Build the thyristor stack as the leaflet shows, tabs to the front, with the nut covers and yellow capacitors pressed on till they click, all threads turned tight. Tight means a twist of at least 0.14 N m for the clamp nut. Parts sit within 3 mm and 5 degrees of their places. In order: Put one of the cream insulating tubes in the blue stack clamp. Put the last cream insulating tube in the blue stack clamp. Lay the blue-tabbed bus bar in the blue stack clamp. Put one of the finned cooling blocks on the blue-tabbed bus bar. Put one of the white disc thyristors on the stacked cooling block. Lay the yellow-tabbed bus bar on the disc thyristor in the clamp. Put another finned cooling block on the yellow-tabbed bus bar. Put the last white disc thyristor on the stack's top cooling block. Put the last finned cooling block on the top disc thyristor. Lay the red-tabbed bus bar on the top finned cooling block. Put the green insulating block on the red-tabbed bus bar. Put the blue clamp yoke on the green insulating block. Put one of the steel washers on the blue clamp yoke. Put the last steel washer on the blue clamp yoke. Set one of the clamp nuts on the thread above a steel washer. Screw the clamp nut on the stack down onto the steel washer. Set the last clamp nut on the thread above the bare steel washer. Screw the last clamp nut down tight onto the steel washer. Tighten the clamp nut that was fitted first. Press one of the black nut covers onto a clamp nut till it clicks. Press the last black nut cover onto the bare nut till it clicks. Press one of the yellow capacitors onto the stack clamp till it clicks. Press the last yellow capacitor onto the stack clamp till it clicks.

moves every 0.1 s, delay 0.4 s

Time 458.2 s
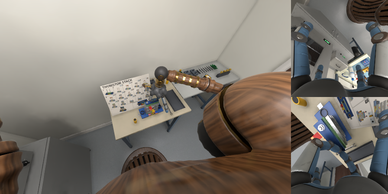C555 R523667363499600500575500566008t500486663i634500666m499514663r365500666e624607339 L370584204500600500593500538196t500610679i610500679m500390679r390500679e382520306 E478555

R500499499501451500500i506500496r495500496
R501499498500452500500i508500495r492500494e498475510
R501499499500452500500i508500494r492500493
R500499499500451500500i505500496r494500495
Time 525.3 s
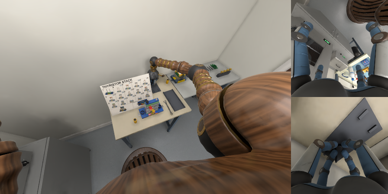C555 R519705445500600500407500464022t500480679i520500680m500522679r479500679e581601367 L370583204500600500593500538196t500610679i610500679m500390679r390500679e382519305 E478555

Rt500518488i473500481m500473482r527500482
Rt500520487i470500480m500472481r529500480
R501496498i471500481e495497504
R502483497m500473482r528500481e503490503
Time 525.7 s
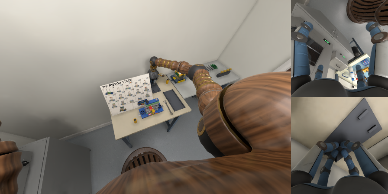C555 R519705445500600500407500464017t500483680i518500680m500520680r481500680e581601367 L370583204500600500593500538196t500610679i610500679m500390679r390500679e382519305 E478555

R505470494500500500500e511483503
R513463486e524483498
R522461479e536482492
R528464472
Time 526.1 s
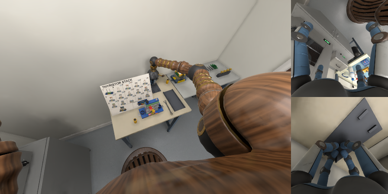C555 R519704444500600500407500464015t500484678i517500679m500518678r482500678e582599367 L370583203500600500593500538196t500610679i610500679m500390679r390500679e382519305 E478555

R529469468
R529473466
R528474464e538486480
R526475461e536486479
